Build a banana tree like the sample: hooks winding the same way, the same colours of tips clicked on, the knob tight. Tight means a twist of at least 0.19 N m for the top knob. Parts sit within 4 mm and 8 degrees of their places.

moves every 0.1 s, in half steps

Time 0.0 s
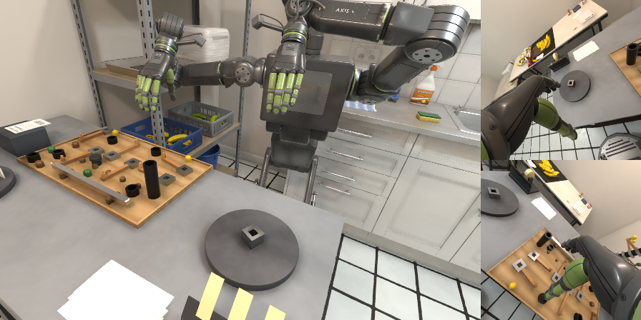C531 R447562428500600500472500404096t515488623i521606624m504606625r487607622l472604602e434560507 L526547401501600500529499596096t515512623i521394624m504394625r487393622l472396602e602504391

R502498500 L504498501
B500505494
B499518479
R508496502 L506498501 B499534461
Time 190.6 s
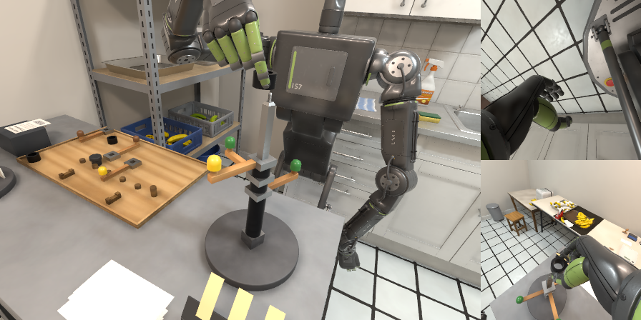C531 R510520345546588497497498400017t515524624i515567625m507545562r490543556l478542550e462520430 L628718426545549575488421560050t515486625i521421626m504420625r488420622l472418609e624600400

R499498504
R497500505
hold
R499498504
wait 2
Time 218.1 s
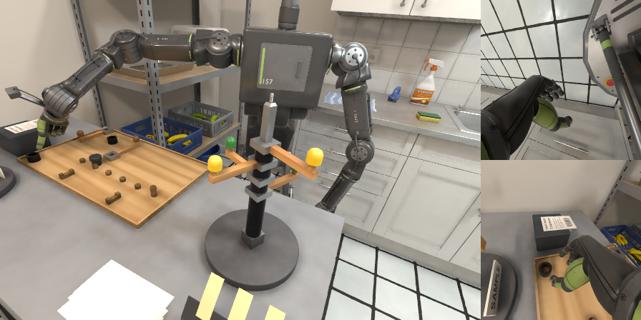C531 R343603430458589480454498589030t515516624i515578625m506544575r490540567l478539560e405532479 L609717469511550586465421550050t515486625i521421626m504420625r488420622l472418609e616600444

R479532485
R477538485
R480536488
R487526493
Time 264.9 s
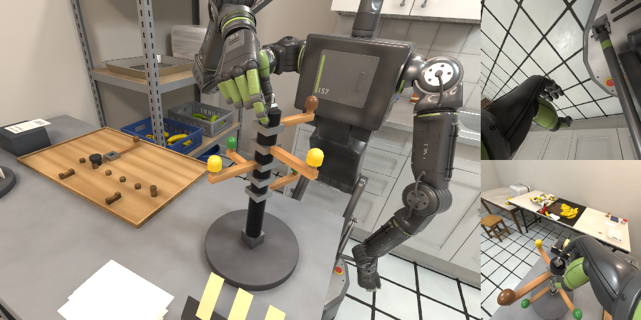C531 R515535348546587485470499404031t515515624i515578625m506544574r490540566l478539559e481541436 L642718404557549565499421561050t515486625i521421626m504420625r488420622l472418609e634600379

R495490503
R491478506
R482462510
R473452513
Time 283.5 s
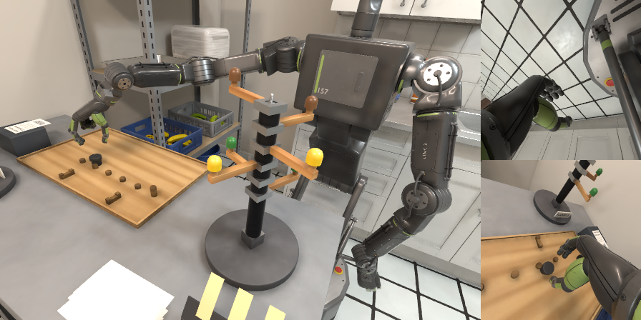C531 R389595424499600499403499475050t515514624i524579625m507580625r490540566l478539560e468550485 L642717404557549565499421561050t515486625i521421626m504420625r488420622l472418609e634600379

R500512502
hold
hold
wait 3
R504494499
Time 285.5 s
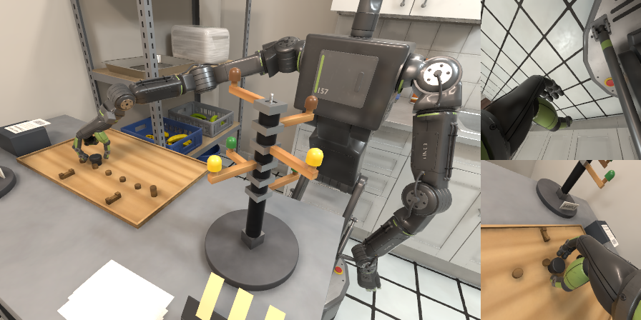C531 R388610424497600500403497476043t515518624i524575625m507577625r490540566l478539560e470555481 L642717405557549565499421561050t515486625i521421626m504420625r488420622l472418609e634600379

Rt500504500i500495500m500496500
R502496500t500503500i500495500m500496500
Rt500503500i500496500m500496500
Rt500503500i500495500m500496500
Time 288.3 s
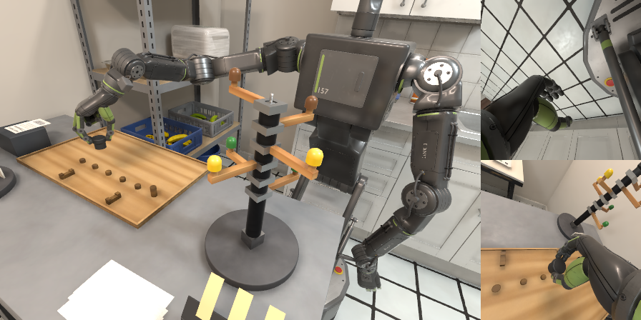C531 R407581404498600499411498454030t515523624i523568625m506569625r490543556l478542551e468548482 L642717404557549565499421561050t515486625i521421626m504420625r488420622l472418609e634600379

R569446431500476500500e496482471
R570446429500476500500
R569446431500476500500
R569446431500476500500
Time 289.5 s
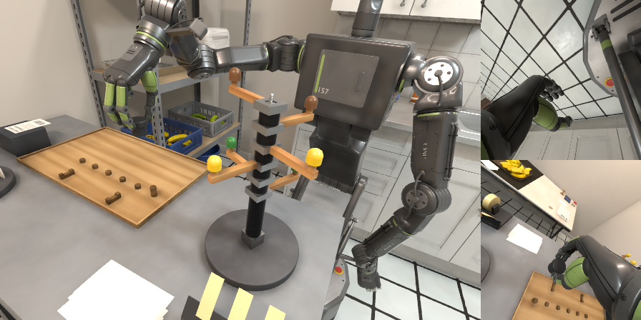C531 R452549365499600498446498416030t515523624i523568625m506569625r490543556l478542551e471536454 L642718405557549565499421561050t515486625i521421626m504420625r488420622l472418609e634600380

R592446468498476500500
R594446468498476500500
R592448470500476498500
R592446468500476498500
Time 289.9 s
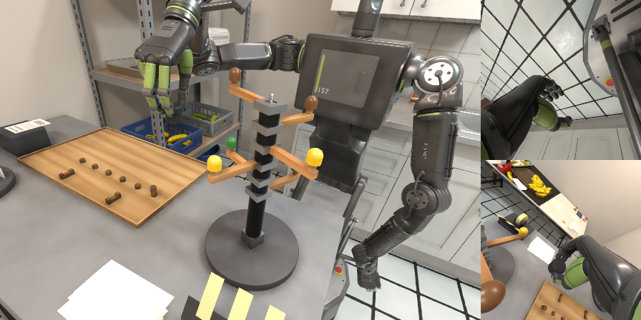C531 R475537357500600498464498407030t515523624i523568625m506569625r490543556l478542551e474531446 L642718404557549565499421561050t515486625i521421626m504420625r488420622l472418609e634600380

R592446468500476500500
R594446468500476500500
R592446470500476500500e534460456
R592446470500476500500
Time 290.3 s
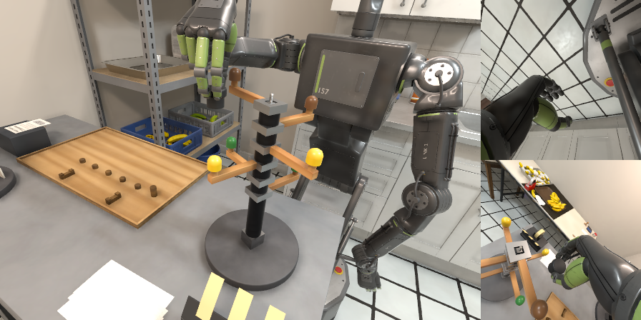C531 R493527350500600498480498402030t515523624i523568625m506569625r490543556l478542551e481523435 L642718404557549565499421561050t515486625i521421626m504420625r488420622l472418609e634600379

R585450473498478500500
R577456475498480500500
R559466482500484500500t500514497
R539476488500488498500
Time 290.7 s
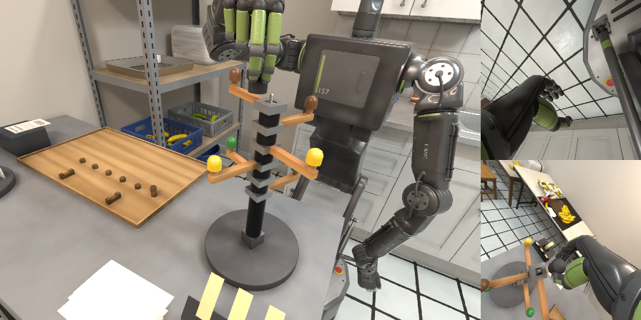C531 R510517344500600498496498400030t515523624i523568625m506569625r490543556l478542551e490516427 L642718404557550565499421561050t515486625i521421626m504420625r488420622l472418609e634600379

R521484496
R508492502498498500500
hold
hold
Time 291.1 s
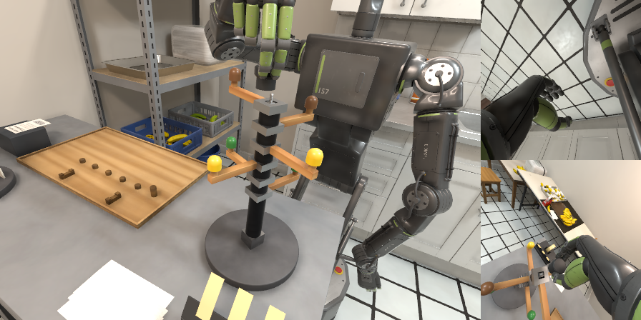C531 R512516343500600498498498400030t514523624i523568625m506569625r490543556l478542551e491515425 L642718404557549565499421561050t515486625i521421626m504420625r488420622l472418609e634600379

hold
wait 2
R497498505
hold
hold
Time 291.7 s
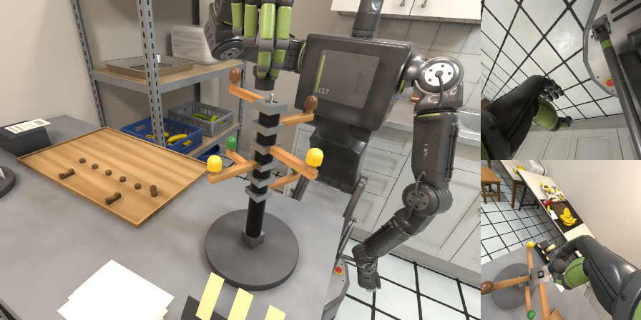C531 R511516343500600498498498400030t514523624i523568625m506569625r490543556l478542551e491515425 L642718404557549565499421561050t515486625i521421626m504420625r488420622l472418609e634600379

R499498504
hold
R501498504
R506498509500500502500
R511500517497500504500
R516500524
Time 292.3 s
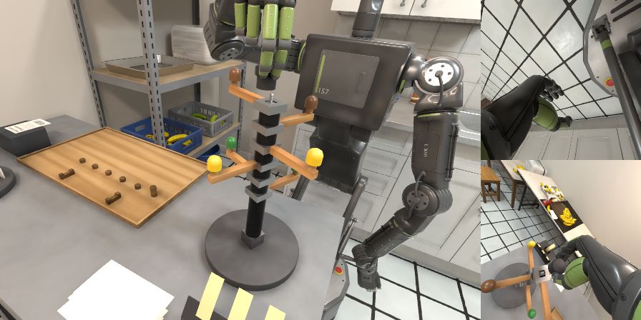C531 R512516344499600497498497400030t514523624i523568625m506569625r490543556l478542551e490516426 L642718404557549565499421561050t515486625i521421626m504420625r488420622l472418609e634600379

R521502527497500504500e484500517
R518506522e484494519
R509508514e489496512
R505510507e492504509
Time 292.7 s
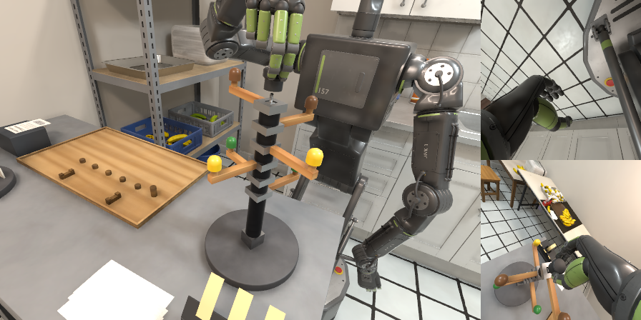C531 R516518349497600495498495400030t514523624i523568625m506569625r490543556l478542551e487515429 L642718404557550565499421561050t515486625i521421626m504420625r488420622l472418609e634600379

R501512504
R499510504
R499508504
R500508502500500500500
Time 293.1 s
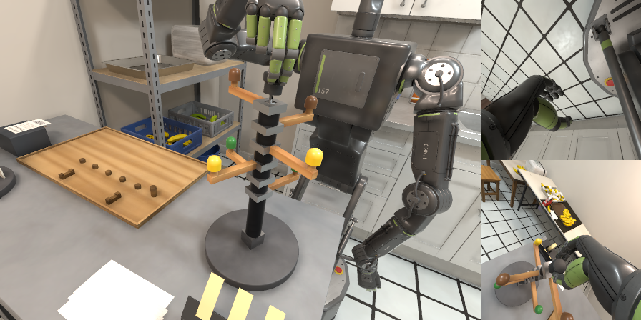C531 R516520349497600495498495400030t514523624i523568625m506569625r490543556l478542551e486516430 L642718404557550565499421561050t515486625i521421626m504420625r488420622l472418609e634600379

hold
hold
R498512500505542495500
R496514497508584491500t501517496i499491498m500493498e520456492
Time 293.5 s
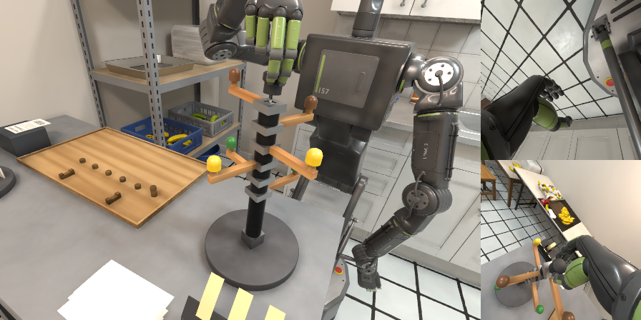C531 R516520349498600496486496401030t514523624i523567625m506569624r490543556l478542551e487515429 L642718404557549565499421561050t515486625i521421626m504420625r488420622l472418609e634600379

R500514498505602495500t502518496m500492498e531418496
R498514500502598498500t502514497i499493499m500494499e544408495
R498512502502562500500t501505500i500498500m500498500e536440493
R496510501502516500500t500499500i500501500m500501500e510482500
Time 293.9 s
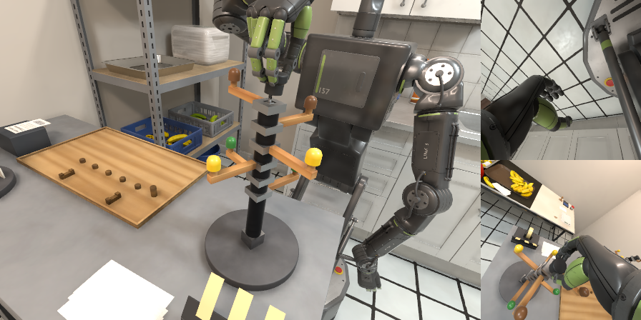C531 R516520348499600498430497428030t514523624i523568625m506569624r490543556l478542551e495499429 L643718404557550565499421561050t515486625i521421626m504420625r488420622l472418609e634600379

R494512501502464500500t500497500i500503500m500503500e476514516
R493508503500424498500t500496500i500505500m500505500e453534529
R495500505500406500500m500503500e453540529
R499496506498404500500t500498500i500504500m500502500r500499501l500499501
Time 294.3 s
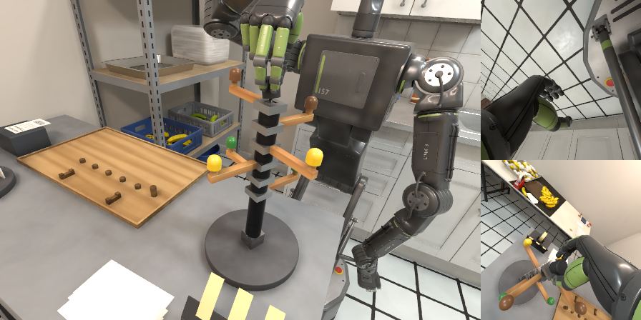C531 R515522348500600499469499405039t514518625i524572625m506573624r490543556l478542551e487504433 L642718404557549565499421561050t515486625i521421626m504420625r488420622l472418609e634600379

R503496505498404500500i500503500r500498504l500498504
R502498502500404500500t501500500m500502501l500499503
R500500502500402500500r500497504l501498503
R500500502498404500500t501506500i500495500m500496501r500499507l501499506
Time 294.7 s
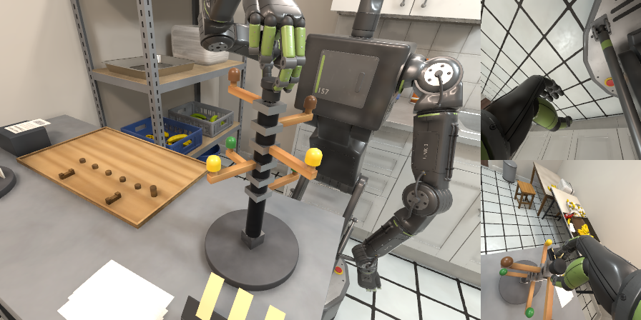C531 R516522348501600499539499408042t514518624i524575625m506575625r490541560l478540554e485512432 L642718404557549565499421561050t515486625i521421626m504420625r488420622l472418609e634600379

R500500502498406502500
R502500502500412502500t500506500i500495500m500495500
R504498503500440500500t500499500i500495500m500494500
Ri500495500m500499500
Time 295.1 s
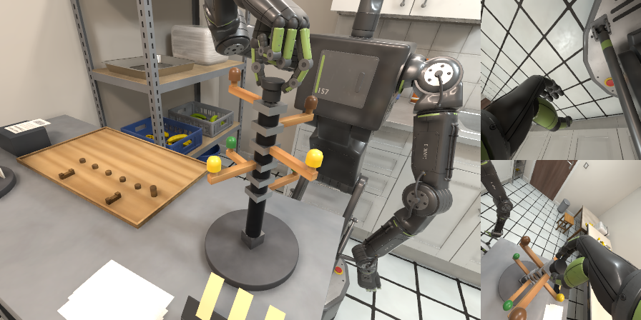C531 R516522348502600500584498447033t516522625i524569625m506570626r490540566l478539560e495511423 L642718404557549565499421561050t515486625i521421626m504420625r488420622l472418609e634600379

Ri500495500
R497500505500504502500i500495500
R497500505500534502500i500495500e468510524
R497498504500568500500t499505499i500499499m500498499
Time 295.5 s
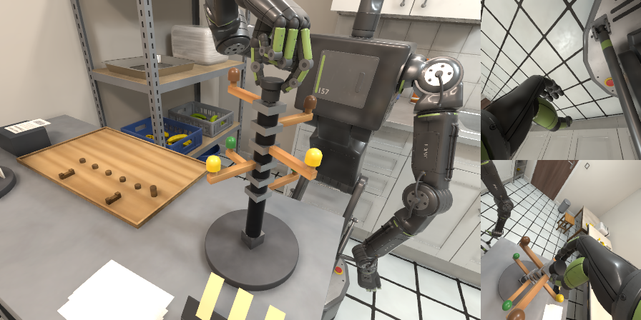C531 R516522348501600500580499440032t515519625i524564626m506570626r490540566l478539560e493512425 L642718404557549565499421561050t515486625i521421626m504420625r488420622l472418609e634600379

R497498504498588500500t501510499i499498499m500495499r500500498l500500498
R499498504498594500500t501512498i499497498m500494498r500500497l501500497e462490543
R502496502500596500500t501511498i499496499m500493498
R502496502500596498500t500509498i500496499m500492497r500500497l501501497
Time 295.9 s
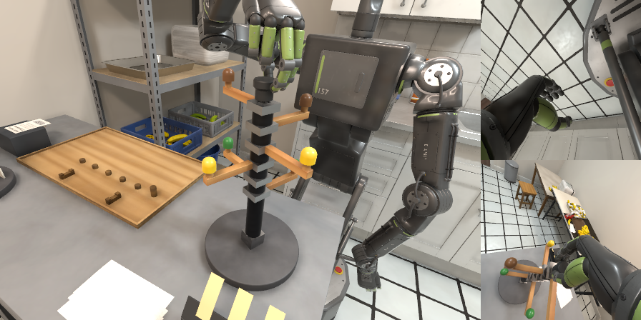C531 R516522348500600499524499403021t516528624i523560624m506568625r490540563l479539557e485510434 L642718404557550565499421561050t515486625i521421626m504420625r488420622l472418609e634600379

R502496502498596498500t500506499r500500497
R500496502498598500500t499502500m500493498l501500498
R499496504500598500500t500501500m500497500r500500497l500500498e539452477
R499496506500596498500t500502500i500499501m499496500
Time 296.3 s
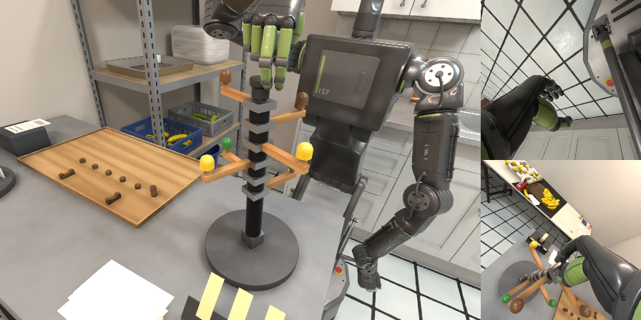C531 R516522348499600498454498411014t516532623i523558624m507565625r490540560l479540554e489502432 L643718404557549565499421561050t515486625i521421626m504420625r488420622l472418609e634600379

R496496507500570500500t500499500i500501501m499498499r500500499
Rt500492501i500509501m499503499r500500502l500500502
R494498511502480500500t499486502i501516501m499508500r500501505l500499503
R492500511502434498500t499487501i501516501m499508500
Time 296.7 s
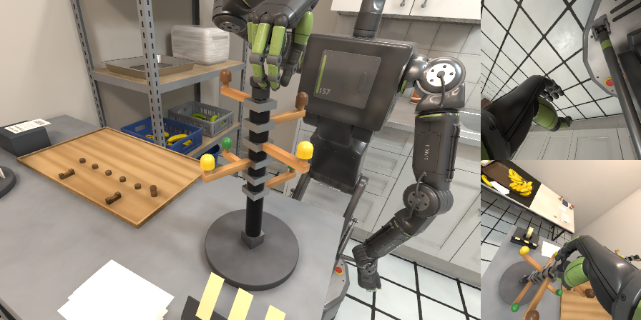C531 R516522348498600498435497424027t515526624i523566625m507571625r490540561l478540555e493499430 L643718404557549565499421561050t515486625i521421626m504420625r488420622l472418609e634600379

R494500509500410498500m499506500r500500504l500500502e453536531
R499500504500402498500i500504500m499504500l500500502e462538525
R504498501500400500500m500501500r500500502
R502498500500402500500r500500501l501500502
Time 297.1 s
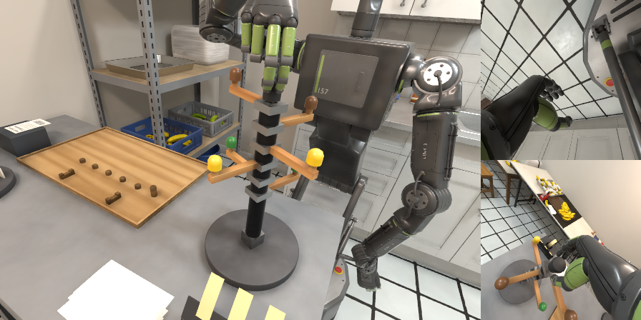C531 R515522349500600499490499401043t514518624i524576626m506577625r490540565l478539558e485507435 L642717405557549565499421561050t515486625i521421626m504420625r488420622l472418609e634600379

R502498500498404500500m500499500
R502500502498404500500t500502500i500497500m500498500
R499500504500404500500t500505500i500495500m500495500
R500500502500406500500i500495500m500495500
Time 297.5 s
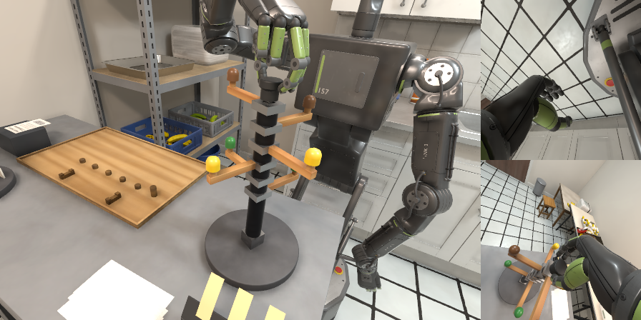C531 R515522348501600499565499424039t515520624i524573626m506575625r490540566l479539559e488512429 L642718404557549565499421561050t515486625i521421626m504420625r488420622l472418609e634600379

R502500502498430500500t500504500i500494500m500495500
R504498503498468500500t500499500i500494500m500495500
Ri500494500m500499500
Rt500501500i500499500
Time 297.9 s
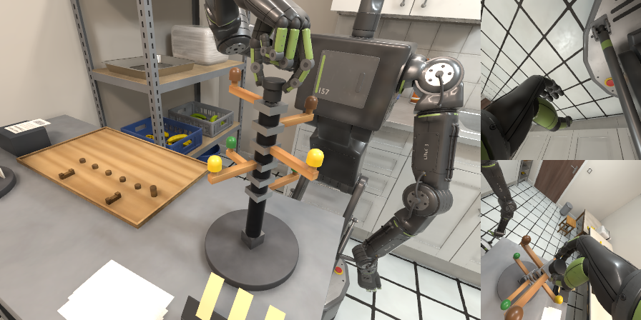C531 R516522348502600499586498449033t515520624i524567626m506569626r490540566l479539559e495511423 L642718404557550565499421561050t515486625i521421626m504420625r488420622l472418609e634600379

Rt501511498i499498499m500497498r500500499l500500499
Rt502518496i499496498m500493497r500500497l500500497
Rt501511498m500495498
R500498502t501511498i499493498m500495499r500500497l501500497
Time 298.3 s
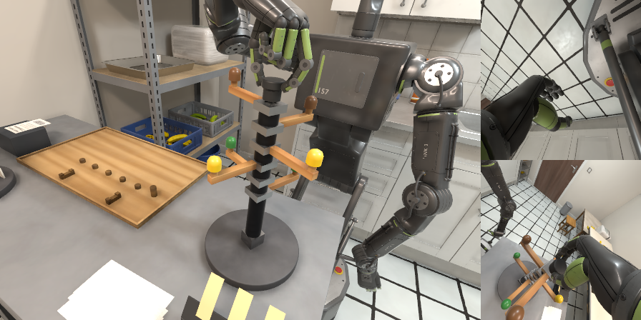C531 R516522348502600499585498448030t515523624i524567625m506569625r490540564l479539557e495511423 L642718404557549565499421561050t515486625i521421626m504420625r488420622l472418609e634600379

Rm500494499r500500497l501501498
Rl501501498
Rt500512498r500500497l500500498
Ri499494499l500500498
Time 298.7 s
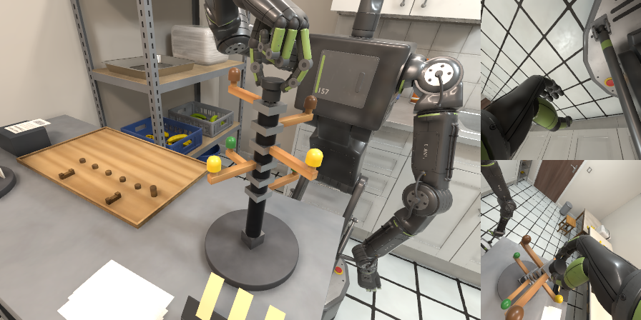C531 R516522348502600499585498448030t515522624i524566625m506569625r491540560l479540554e495511423 L642718404557549565499421561050t515486625i521421626m504420625r488420622l472418609e634600379

R500498502500508500500r500500497l500500498
R500498502500540500500
R499498504500572502500e448508546
R499496506500590500500t502512498r499501499l500501499
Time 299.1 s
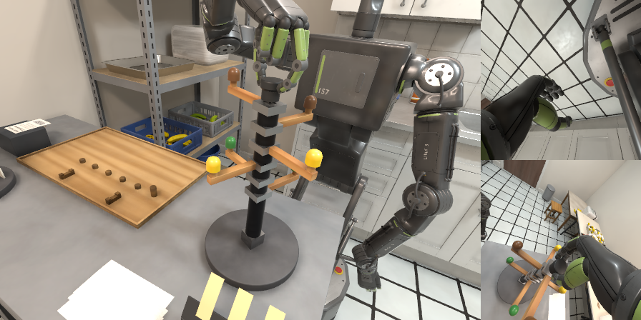C531 R515522348501600499567499426030t513522624i524566625m506569625r491540558l479540552e489512428 L642718404557549565499421561050t515486625i521421626m504420625r488420622l472418609e634600379

R499496506500594498500
R502496502498596498500t503513497m500494498
R504496501500596500500t503515496i499494498m500493497r500501499l500501499
R504496503500598500500t503513497m500494498e516454501
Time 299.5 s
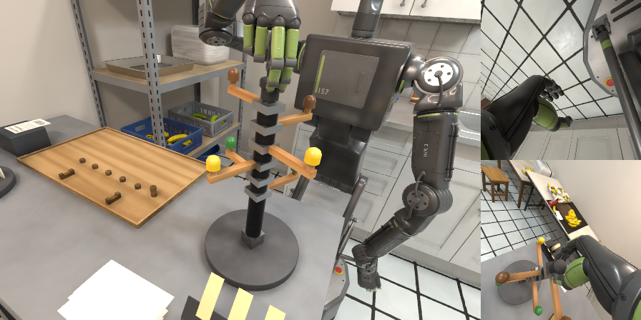C531 R515522348500600499503499400030t514522624i524566625m506569625r490541557l478541551e485508435 L642718404557549565499421561050t515486625i521421626m504420625r488420622l472418609e634600379

R502496502500598500500t502515497i499493498m499493498r500501499
R502496502500596498500t502516496i499492498m499492497r500502499
R502496502500594498500t502514497i499493498m500493497r500501500
R502494502498562500500t501505499i499498499m500497499
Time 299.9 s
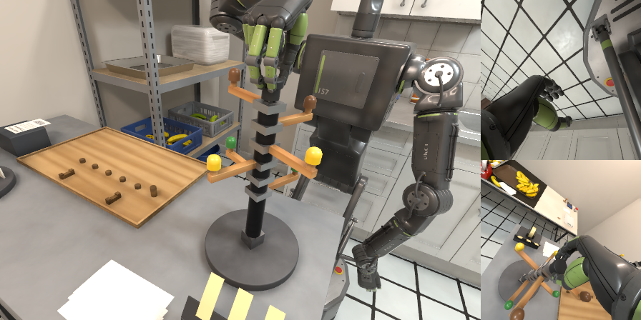C531 R515522348499600499432498427030t514523624i524566625m506569625r490543556l478542551e493499430 L642718404557549565499421561050t515486625i521421626m504420625r488420622l472418609e634600379

R501494504500518500500t500499500i500501500m501501500r500499500
R499494506500468500500t500497500i500503500m500503500r500499500e480504516
R499496506500426500500t500495500i500505500m500505500
R499500506500406500500t500495500i500508500m500505500r500499502l500499501
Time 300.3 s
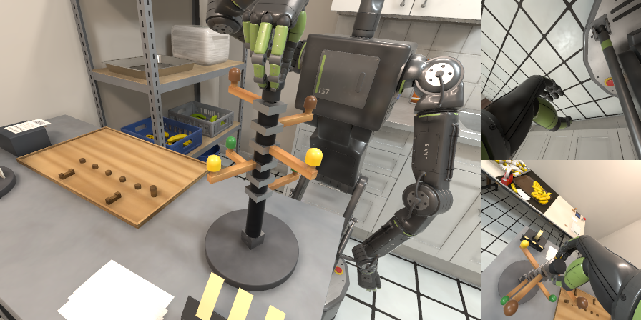C531 R515522348499600499458498409038t514519624i524571625m506574625r490542556l478542551e490500432 L642718404557550565499421561050t515486625i521421626m504420625r488420622l472418609e634600379

R497502504500404500500t501498500r500499506l500498505
R500500502500404500500l500498504
R500498502500404500500l501499506
R502498502498402500500r500500502
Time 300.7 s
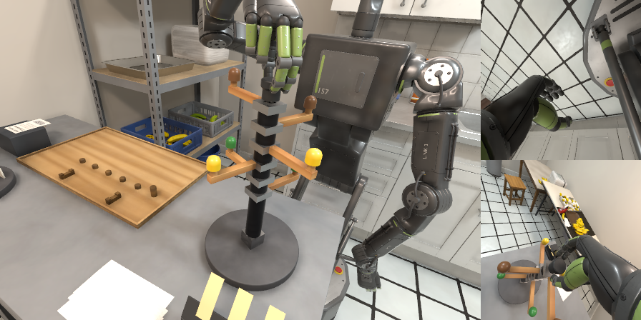C531 R515522348500600499529499404043t515518624i524576625m507576625r490541562l479539557e485509434 L642718404557549565499421561050t515486625i521421626m504420625r488420622l472418609e634600379

R502500502498402500500t500505500i500496500m500496500r500500504l501500504
R500500502500406500500m500495500
R502500502500410500500i500495500
R504498503498438502500t500499500i500496500m500495500
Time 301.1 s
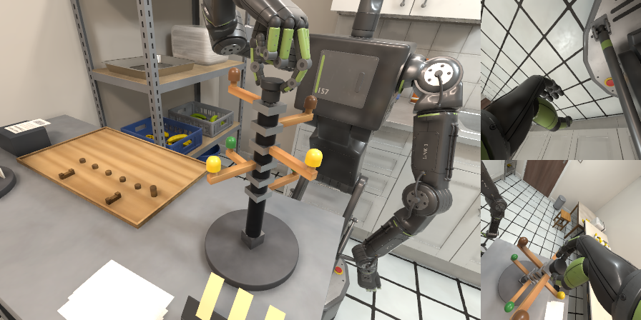C531 R516522348502600499582498443035t515521624i524571625m506571625r490541566l479539560e492512425 L642718404557549565499421561050t515486625i521421626m504420625r488420622l472418609e634600379

R502496502498474502500i500496500m500495500
Ri500496500m499500500
R497500505500504500500i500496500m500502500
R497500504500530500500i500496500e473506521
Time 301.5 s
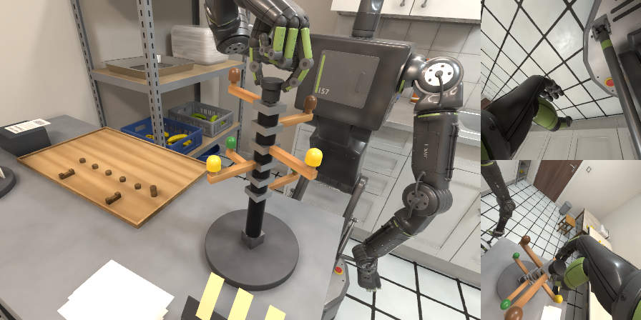C531 R516522348502600499583498445034t515519624i524566625m506570625r490541566l479539560e495511423 L642718404557550565499421561050t515486625i521421626m504420625r488420622l472418609e634600379

R498500502500564500500i500495500
R499498504500586500500t500504500i499499500m500498500
R499498506500594500500t501509499i499498499m500495499r500500498l500500498e459488549
R501496504500596500500t501514497i499496498m500493498r500500497
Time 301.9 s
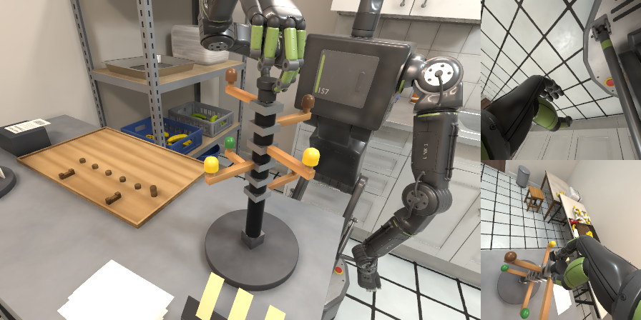C531 R515522348500600499534499406028t515523624i523563625m507570625r490541565l479539559e485511433 L642718404557549565499421561050t515486625i521421626m504420625r488420622l472418609e634600379

R502496502500596498500t501516496i499494498m499491497l500500497
R504496501498596498500r500500497
R502496500498598500500t500511498i499495499m499488496r500500497l501500498
R502496502500598500500t499507499i500496499l501501498
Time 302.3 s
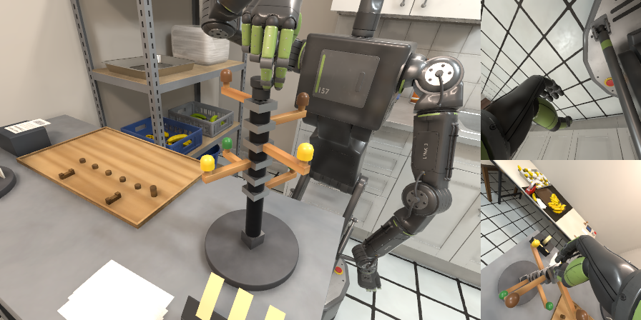C531 R516522348499600498464498407009t516537621i522557623m506565624r490541561l479540556e487503434 L642718404557549565499421561050t515486625i521421626m504420625r488420622l472418609e634600380

R499496504500596498500t500504500i500497500m500493498r500500498l500500498e554454468
R496496507500572500500t500499500i500501500m500498499r500500499l500500499
R496494511500534500500t501497500i500503500m500502500r500500501l500499501
R496496511500484500500t500494500i500505500m499504500
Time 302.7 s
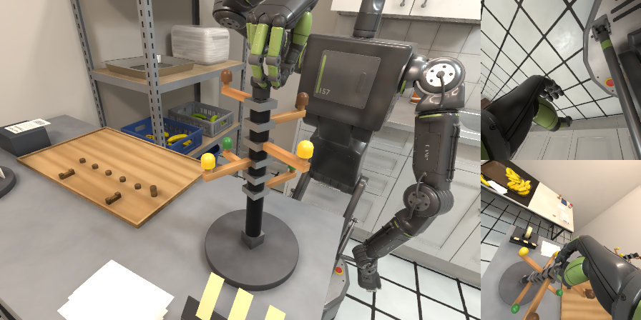C531 R516522347498600498429497429009t516537621i522556623m507566625r491540560l479540555e495497430 L643718404557550565499421561050t515486625i521421626m504420625r488420622l472418609e634600379

R494498509502438500500t500493501i500506501m499505500
R494500507502412498500t499489502i500513502m499508500r500500502l500500502
R497500505500404498500t499488502i501513502m500508500
R500500502500402500500t498487502i501511501r500500502l500500502
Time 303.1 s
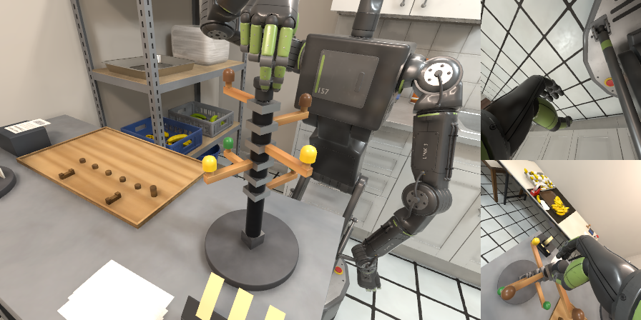C531 R515522348499600499478498402031t516526623i523569625m506575625r491540562l479539557e486504435 L642717404557550565499421561050t515486625i521421626m504420625r488420622l472418609e634600379

R502498500500400500500i501506501m500501501r500500502l500500502
R502498500500402498500t500496501e501532486
R502498502498404498500t500502500i500500501m500499500r499500503l500500502
R501498504498404500500t500506501i500495500m500494500
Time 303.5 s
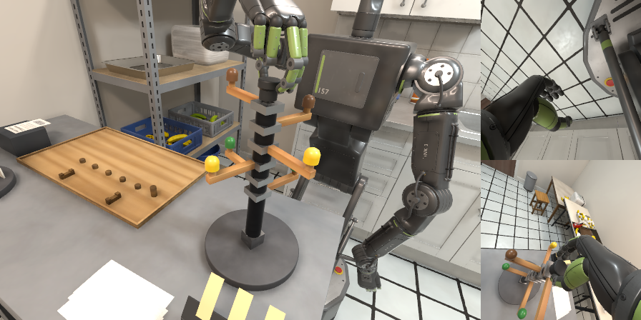C531 R515522348501600499549499413042t515519624i524575626m506576626r490540565l479539559e486511432 L642718404557549565499421561050t515486625i521421626m504420625r488420622l472418609e634600379

R499500504500406502500i500494500
R502500502500428500500t500504500i500493499m500495500
R504500503498464500500t500500499i500499500m500494500
Rt500502500i500499500m500499500
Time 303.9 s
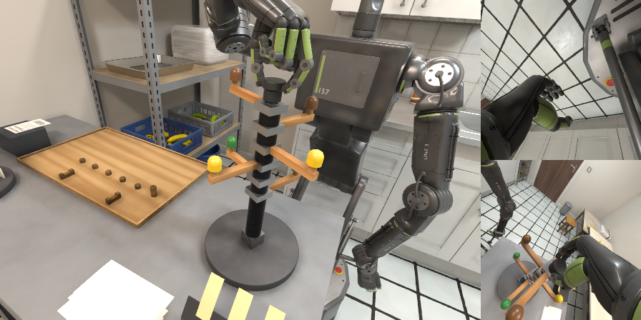C531 R516522348502600499586498448033t515521624i524569625m506569626r490540566l478539560e495510423 L642718404557549565499421561050t515486625i521421626m504420625r488420622l472418609e634600379

Rt500510498i500496499m500497498r500500498l501500499
Rt501518496i499493498m500495497r500500497l501500497
R500498502t500515497
Rr500500497l501500497
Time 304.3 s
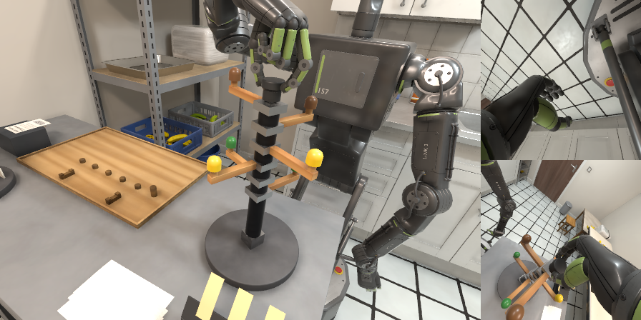C531 R515522348502600499585498448030t516524624i524568625m506570625r490540564l479539558e495510423 L642718404557549565499421561050t515486625i521421626m504420625r488420622l472418609e634600379

Ri499493499r500500497l501500497
Rt500514497
R501498504500506500500m500493498r500500497l500500498
R499500504500538500500t500515496i499493498l500500498
